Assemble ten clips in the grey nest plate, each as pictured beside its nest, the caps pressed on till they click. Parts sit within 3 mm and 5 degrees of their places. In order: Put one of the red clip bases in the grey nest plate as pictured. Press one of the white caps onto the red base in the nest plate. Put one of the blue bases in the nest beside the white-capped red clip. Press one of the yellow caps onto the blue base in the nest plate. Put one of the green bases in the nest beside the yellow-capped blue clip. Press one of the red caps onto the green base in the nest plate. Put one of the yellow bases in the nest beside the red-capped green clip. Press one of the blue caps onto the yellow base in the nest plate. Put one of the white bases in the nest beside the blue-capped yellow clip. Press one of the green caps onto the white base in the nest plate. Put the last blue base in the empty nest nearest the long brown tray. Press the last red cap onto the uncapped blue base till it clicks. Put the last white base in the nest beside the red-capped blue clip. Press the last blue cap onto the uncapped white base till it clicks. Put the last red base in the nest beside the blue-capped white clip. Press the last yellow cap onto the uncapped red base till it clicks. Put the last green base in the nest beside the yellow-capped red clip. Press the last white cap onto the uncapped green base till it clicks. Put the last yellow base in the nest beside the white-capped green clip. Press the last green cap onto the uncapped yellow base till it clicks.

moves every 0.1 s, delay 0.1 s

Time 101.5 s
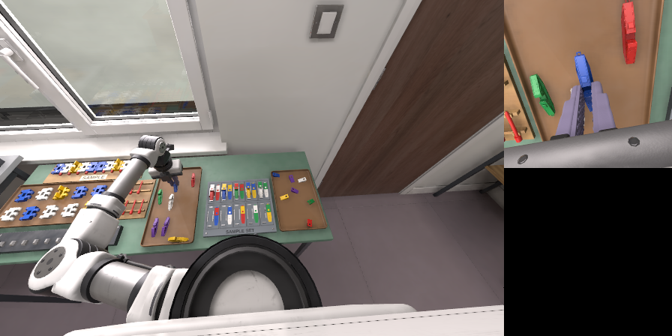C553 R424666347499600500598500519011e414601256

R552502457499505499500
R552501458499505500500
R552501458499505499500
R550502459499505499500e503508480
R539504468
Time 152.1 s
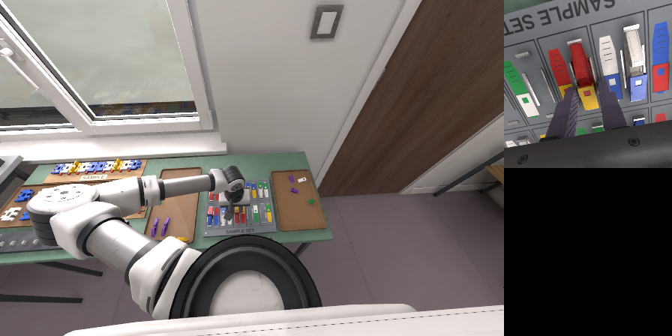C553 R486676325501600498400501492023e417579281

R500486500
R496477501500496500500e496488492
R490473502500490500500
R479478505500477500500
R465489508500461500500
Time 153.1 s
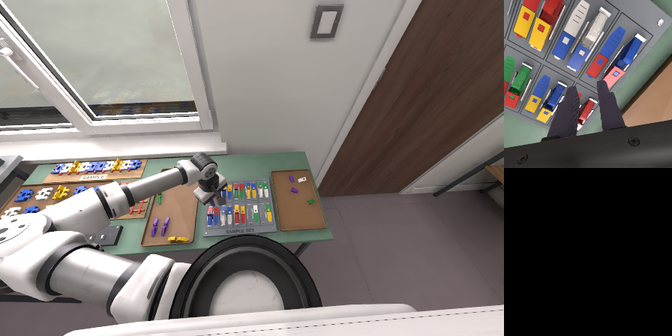C553 R461665330502600500450501413023e411576260

R451500511501446501500e498508483
R451500510501446501500
R451500510501446501500
R452499511501446500500
R452500511500446500500
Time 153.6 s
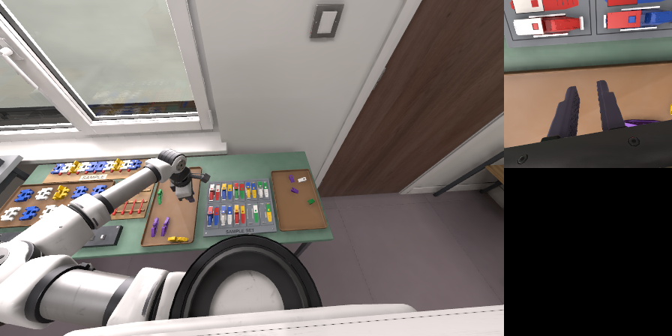C553 R436665336500600501542500409023e410579253

R452500510500446500500
R451499511500446501500
R451499511501446501500e501509505
R452500511501446501500
R459500509501453500500
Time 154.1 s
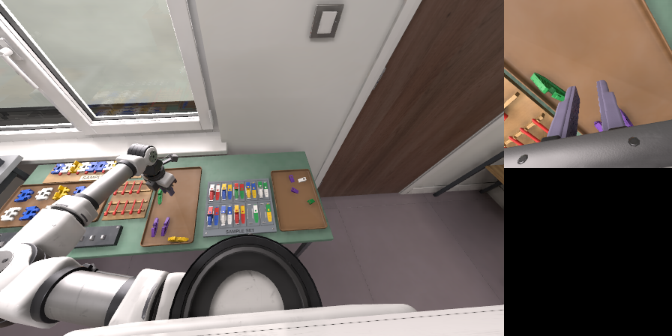C553 R411666341500600500598500481023e411583255

R471500506500467500500
R484500503500481500500
R494500502
hold
hold
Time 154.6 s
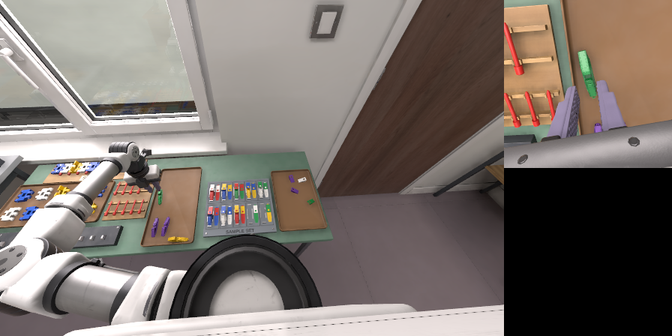C553 R401666343501600500597499524023e411584257

hold
R499509499500500501500
R499518499
R500523499500499500500
R500521500
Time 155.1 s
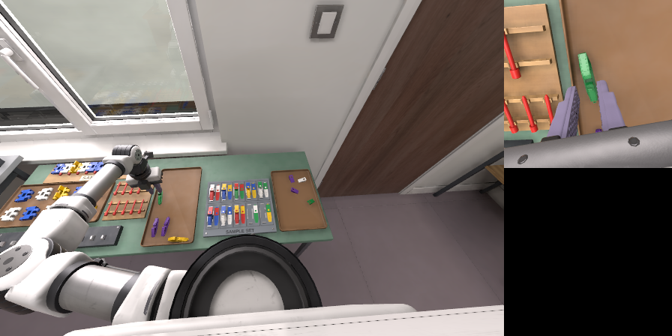C553 R401671343500600500597500524023e411587258

R500516500
R500509500
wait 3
R500500500500500500477
hold
hold
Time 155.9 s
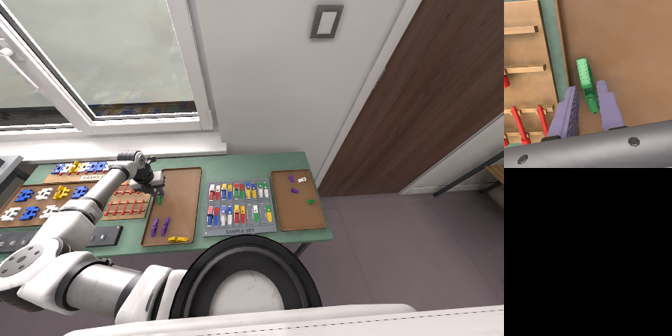C553 R401676343500600500597500524023e412589258

hold
hold
hold
R501495500
R501486500
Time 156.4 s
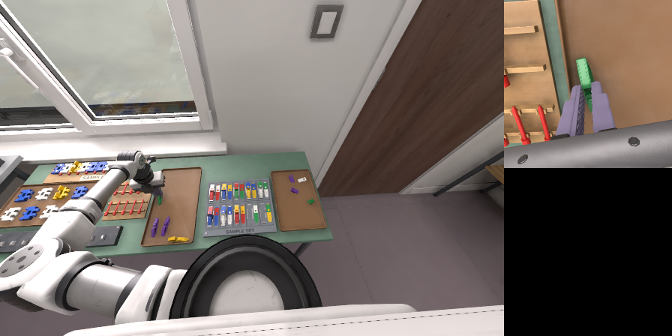C553 R401675343500600500597500524010e412589258

R504478499500504500500
R511477498500511500500
R524483495500524500500
R541492491500539500500
R553499488499550500500
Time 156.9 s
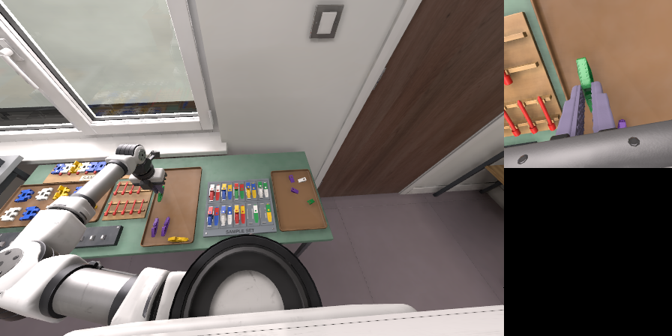C553 R410667341500600500600501493010e411583254

R556501488499554500500e499496493
R556500488498554499500e500497500
R557501488498554499500
R557500488499555500500
R557501488499555500500
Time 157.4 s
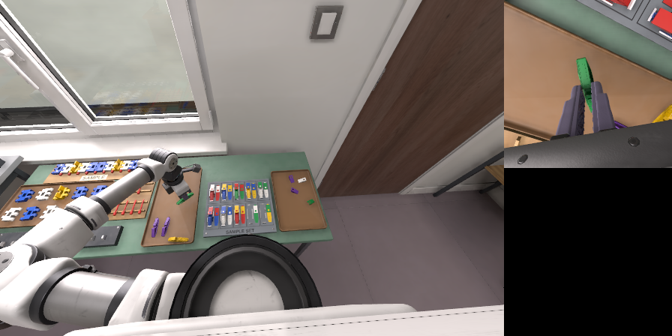C553 R439667335499600500552500415010e410580254

R556500487499554500500
R557501488499554499500e502496518
R556501488499554500500e504496524
R557500488499554500500e505495529
R557500488499554500500e507495534
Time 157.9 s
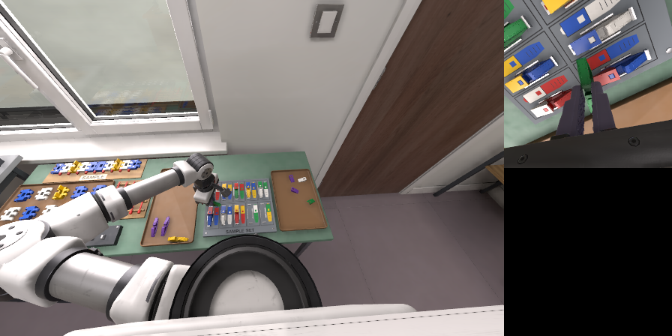C553 R467666329499600500460500408010e412576265

R557500488499554500500
R557500488499554500500
R557500488500555500500
R549501490500547500500e518499541
R534501492499533500500e515502530
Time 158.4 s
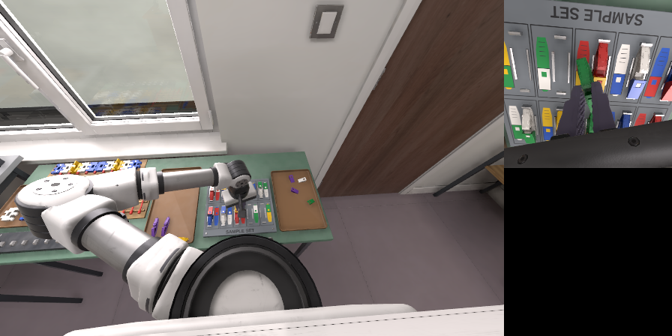C553 R495666323499600501403500477010e419574287

R519501496499518500500
hold
hold
hold
R500500500
R500501500
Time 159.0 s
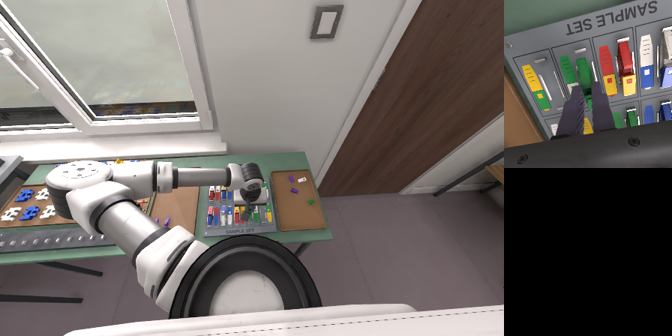C553 R500667322500600500400500493010e422575291

R500506499500500499500
R500512499499500499500
R499515499499500499500
R499515500
R500511500
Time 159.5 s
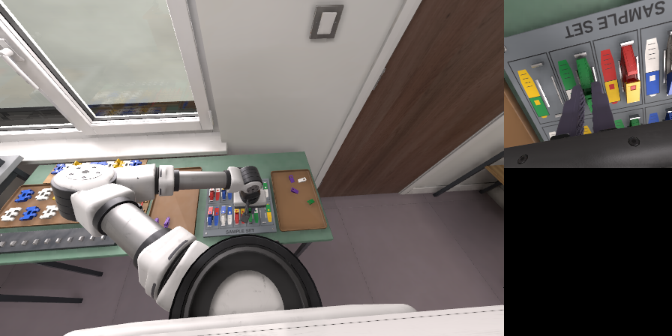C553 R500672321501600499400501493010e422578291

R501507499
hold
R500504500
hold
hold
R500504500500500500518
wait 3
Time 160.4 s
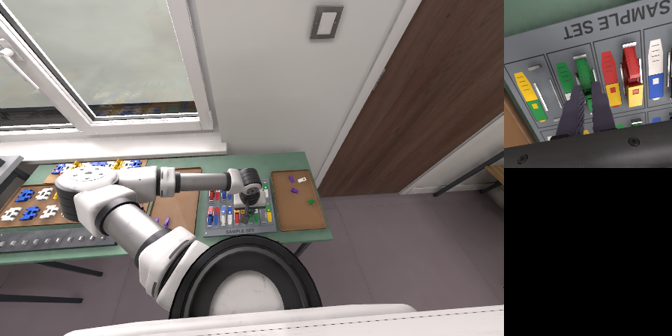C553 R500674321501600499400501493016e422579292

hold
hold
R500494500
R500485500
R504480503500497500500
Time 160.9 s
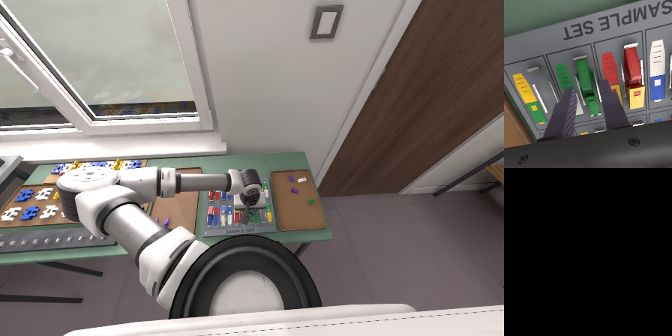C553 R500673321501600499400501493028e422577291

R511482507499492500500
R524489517499482500500
R539495528499470499500
R551499535499461499500e535530543
R555500537498458498500
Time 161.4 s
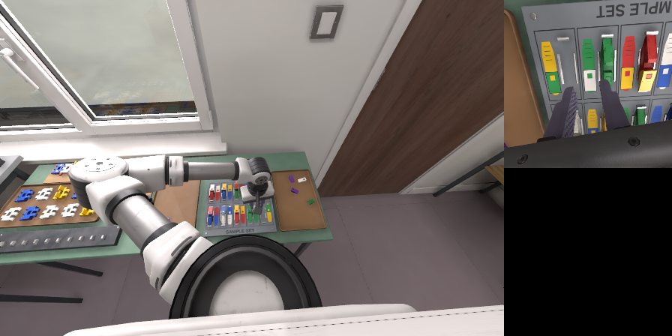C553 R511666329502600498407501463028e431582304

R555500537498458498500
R554500537499458498500
R554500537500458498500
R554500537500458497500
R553500538500458497500
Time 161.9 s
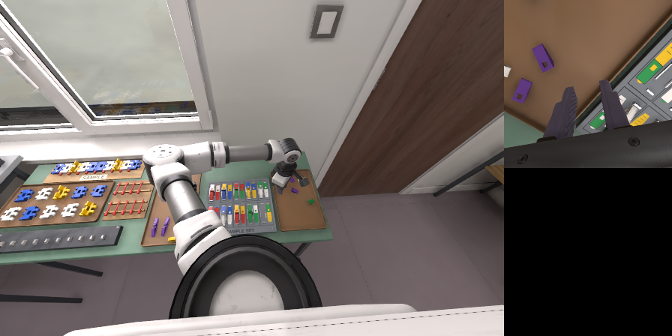C553 R538666348506600497456500410028e454592322

R553500538500458497500
R546501533501464497500e543512516
R533505523501475498500e530511509
R517506513501486499500
R506504506501494499500
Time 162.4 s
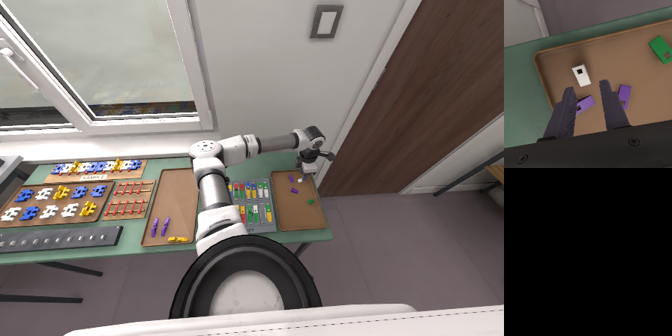C553 R560668364509600500514499401028e473598330

hold
hold
R500500500
R500501500
R501508500
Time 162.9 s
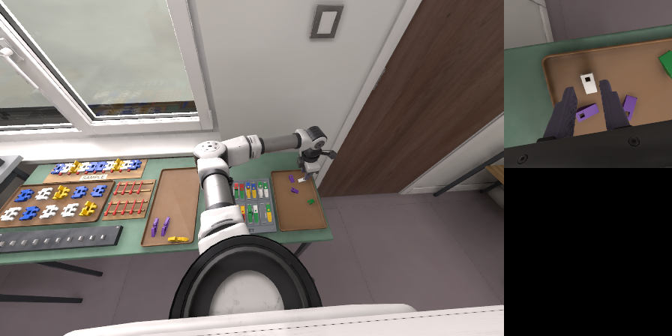C553 R561668364510599501517500401028e473598329

R501517500
R500522500
R500521500
R500515500
R500509500
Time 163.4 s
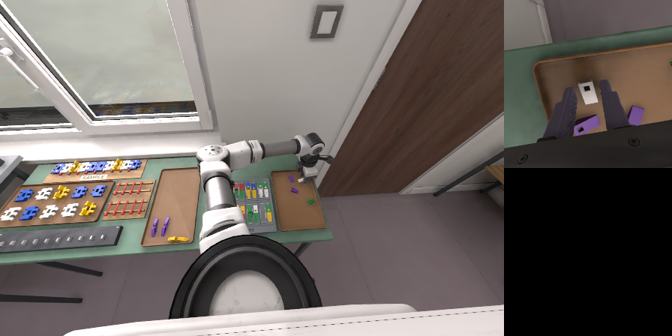C553 R561677364510599501516500401028e474602329

R499503500500499500500
R500501500
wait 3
R500500500500500500472
hold
hold
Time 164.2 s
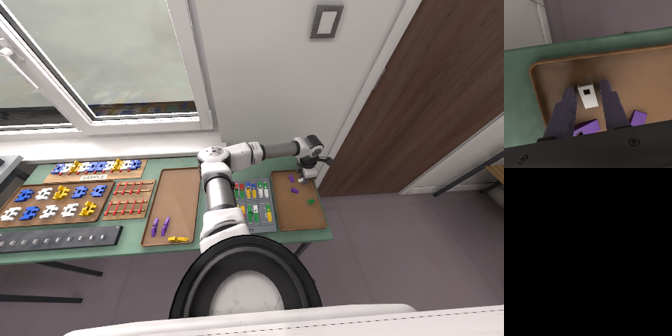C553 R561678365510599501517500402028e474603329

hold
hold
hold
R500498500
R500490500
R499481499500501500500
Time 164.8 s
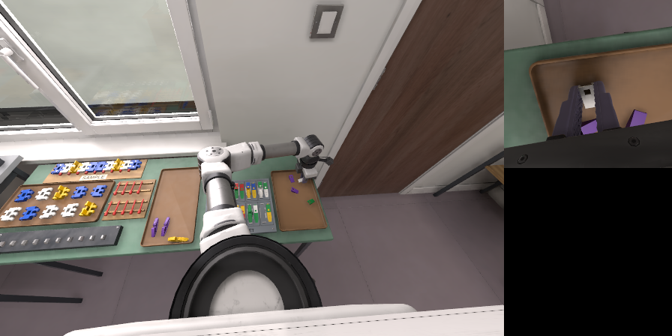C553 R561677364510599501517500402016e474602329

R493475496500506501500
R484475490500513501500
R468481481499524502500
R454489473499535502500
R446496468500541503500e452488479
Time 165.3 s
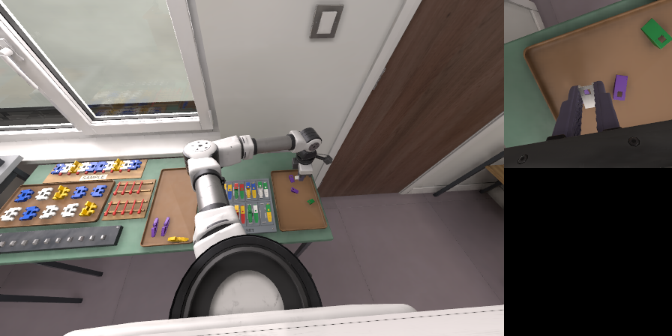C553 R550667358508600499486500401016e462594326

R445500466500542503500e454489476
R445501466500542503500e455487473
R445501466500542503500e457483471
R445501466501542503500e457481467
R445501466501543503500
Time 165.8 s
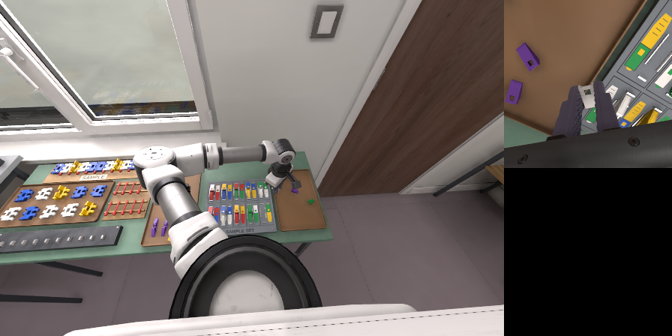C553 R523666340503600497423501436016e439587311

R445503466501543502500
R447505468501540502500
R459508475501531501500
R474510484501520501500
R488507492500510501500
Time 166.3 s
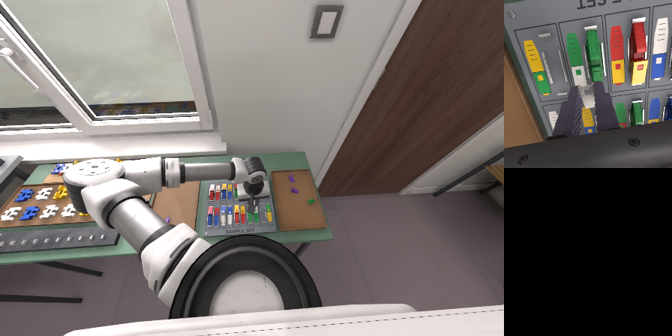C553 R501669327500600500401500490016e423577294

hold
R500500500
hold
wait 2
R500505500500500499500
R499510499499499499500
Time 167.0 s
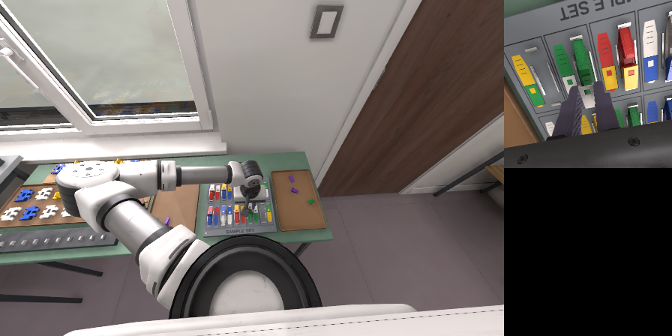C553 R500670326500600500400500493016e423577293

R499511499499499499500
R500509500
R500505500
hold
hold
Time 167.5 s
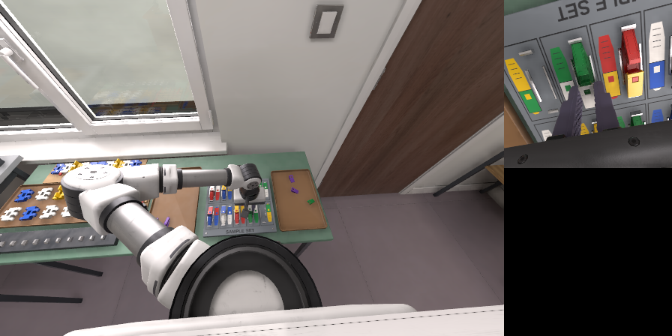C553 R499674326501600499400501492016e423580293

hold
R500505500e500507499
R500511500
R500513500
R500516500
hold
